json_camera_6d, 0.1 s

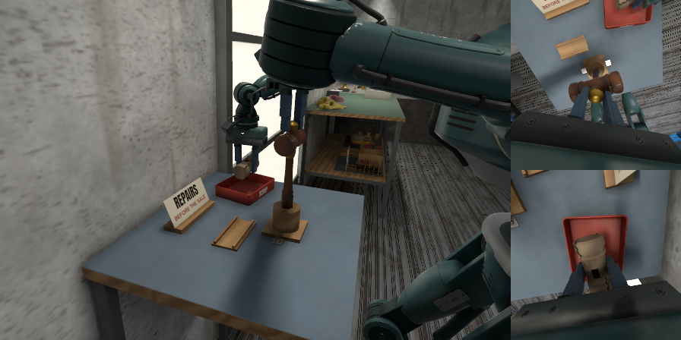R -25 -9 902, -1 93 36, -94 -13 33, 37. L 77 -96 646, -3 94 35, 78 -20 59, 27. Base. Camera 390, 2 -94 -35
{"right": {"position": [-0.025, -0.009, 0.902], "rotation": [-0.353, 0.332, -0.875, -0.936, -0.133, 0.327], "gripper": 0.037}, "left": {"position": [0.077, -0.096, 0.646], "rotation": [-0.622, -0.290, 0.727, 0.783, -0.199, 0.590], "gripper": 0.027}, "base": [0.000, 0.000, 0.000]}

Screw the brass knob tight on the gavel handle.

{"right": {"position": [-0.026, -0.009, 0.902], "rotation": [-0.353, 0.332, -0.875, -0.936, -0.133, 0.327], "gripper": 0.000}, "left": {"position": [0.076, -0.096, 0.645], "rotation": [-0.894, -0.178, 0.410, 0.446, -0.302, 0.842], "gripper": 0.037}, "base": [0.000, 0.000, 0.000]}
